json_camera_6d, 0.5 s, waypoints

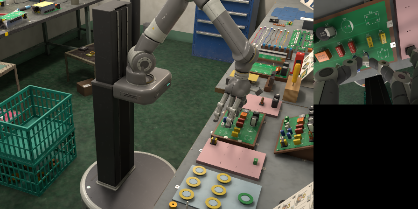R 342 41 1546, -6 88 46, -69 30 -66, 9, tips 0 -18 175, 30 95 176, 0 15 178, -30 94 176. Base. Camera 881, 3 -87 -49
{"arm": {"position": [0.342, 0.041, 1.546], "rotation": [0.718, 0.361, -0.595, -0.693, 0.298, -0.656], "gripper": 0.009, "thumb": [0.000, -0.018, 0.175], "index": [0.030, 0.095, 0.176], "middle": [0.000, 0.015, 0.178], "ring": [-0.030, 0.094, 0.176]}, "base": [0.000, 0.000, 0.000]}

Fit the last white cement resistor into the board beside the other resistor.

{"arm": {"position": [0.343, 0.025, 1.584], "rotation": [0.133, 0.490, -0.862, -0.988, -0.005, -0.155], "gripper": 0.000, "thumb": [0.000, -0.010, 0.172], "index": [0.030, 0.095, 0.176], "middle": [0.000, 0.002, 0.173], "ring": [-0.030, 0.094, 0.176]}, "base": [0.000, 0.000, 0.000]}
